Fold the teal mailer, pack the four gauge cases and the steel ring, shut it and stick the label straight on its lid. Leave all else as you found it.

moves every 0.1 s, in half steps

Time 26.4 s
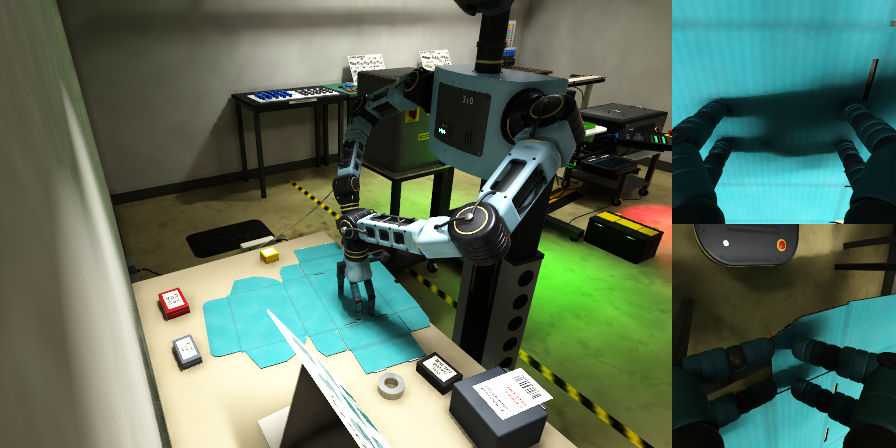C527 R516671537517588456532453418011t519486609i519513609m481513609r481486609e525578619 L511667473500600500536500407095t519556631i519444631m481445631r481556631e565592422

R500478489
R501470487t500502499 Li500495499
R502464486r500501500
R505460483 Lm500501500
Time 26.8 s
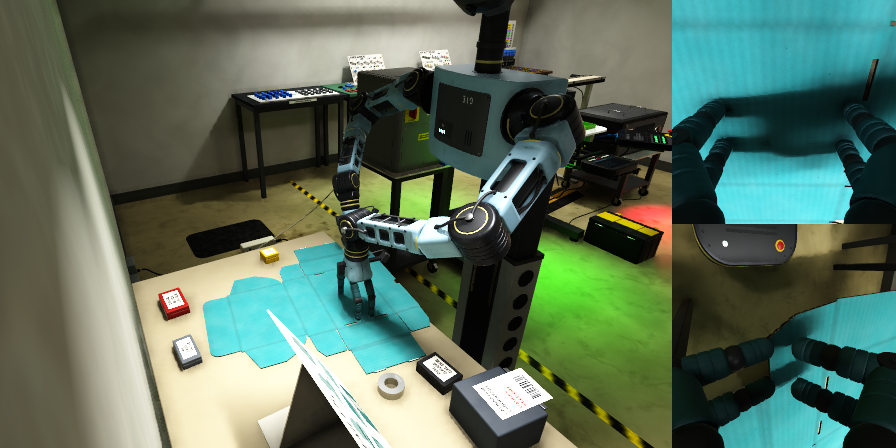C527 R516668536517588456532453418012t519486609i519513609m481513609r481485611e525576620 L511667473500600500536500407096t519556631i519444631m481444631r481556631e565592422

R506458479t500503499r500502499 Li500497499
R509458473 Li500499499
R510460470t500503499r500502499 Li500500499m500500501
R512460464r500502499 Li500501500r500494501
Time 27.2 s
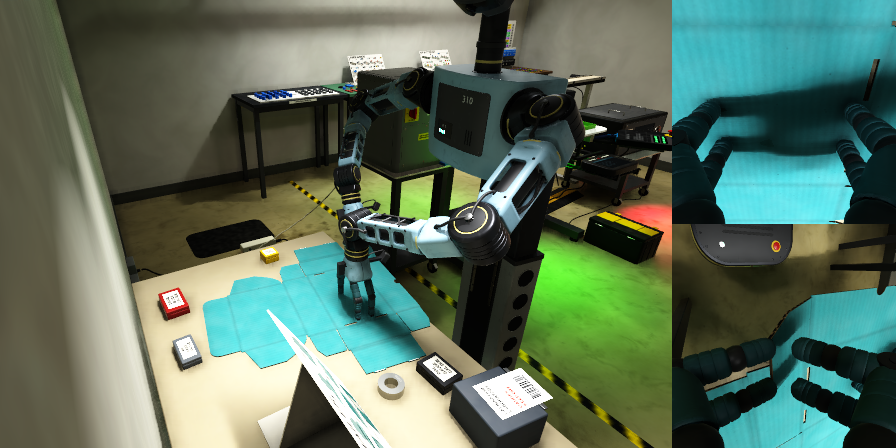C527 R517661534517588456532453418010t519487609i519513609m481513609r481487609e525574620 L511667473500600500536500407099t519556631i519440630m481445631r481557631e565592422

R514464460 Li500502501
R514466456 Li500503501m500499501
R514472454
R516476450t500500501r500499501 Li500503501
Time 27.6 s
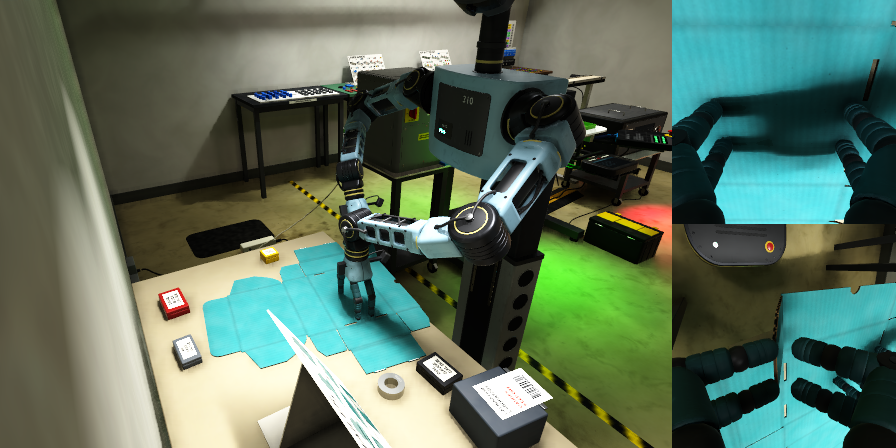C527 R519656528517588456532453418008t519489608i519513609m481513609r481489608e524575619 L511667473499600500536500407098t519556631i519442631m481445631r481556631e565592422

R518484451
R519492449t500499502r500498501 Li500503501
R519500449502500501500t500498502 Lt500500501i500503500m500499500
R519508449504500502500
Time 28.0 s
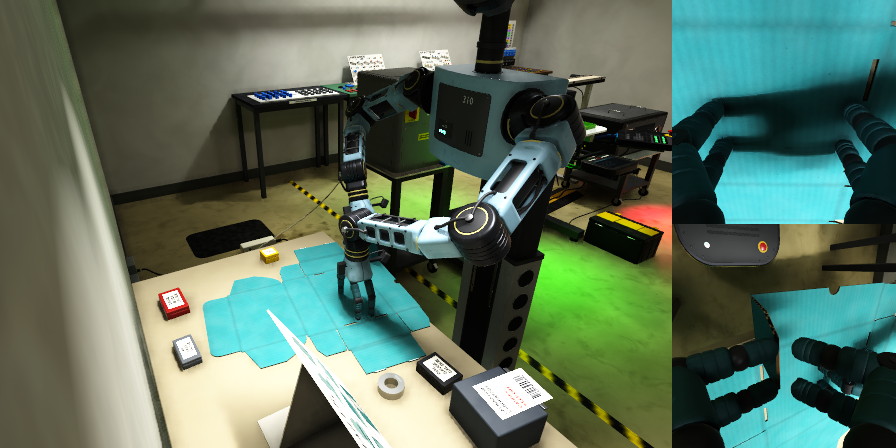C527 R521654521517588456532453418009t519489609i519513609m481513609r481488609e522579615 L511667473499600500536500407097t519556631i519443631m481444631r481556631e565592422

R520518446506500502500 Li500503500
R523526443507500503500t500499500
R524536441507500503500 Lm500498500r500496501
R523544444507500503500 Lr500497501
